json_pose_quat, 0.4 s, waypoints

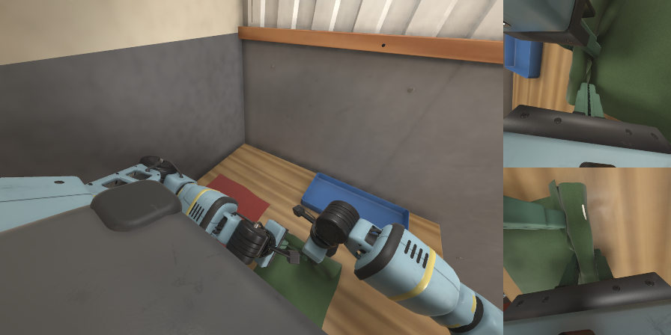R 420 33 19, 0 10 -100, 100 -1 0, 28. L 391 104 29, 56 -25 -79, -82 0 -58, 2. Base. Camera 154 50 568, 58 44 -69, 60 -80 0
{"right": {"position": [0.420, 0.033, 0.019], "rotation": [0.033, -0.710, -0.702, -0.036], "gripper": 0.028}, "left": {"position": [0.391, 0.104, 0.029], "rotation": [0.130, -0.641, 0.696, -0.296], "gripper": 0.002}, "base": [0.000, 0.000, 0.000]}

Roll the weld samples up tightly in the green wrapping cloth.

{"right": {"position": [0.419, 0.034, 0.018], "rotation": [0.034, -0.709, -0.704, -0.035], "gripper": 0.018}, "left": {"position": [0.391, 0.104, 0.027], "rotation": [0.129, -0.644, 0.694, -0.295], "gripper": 0.016}}
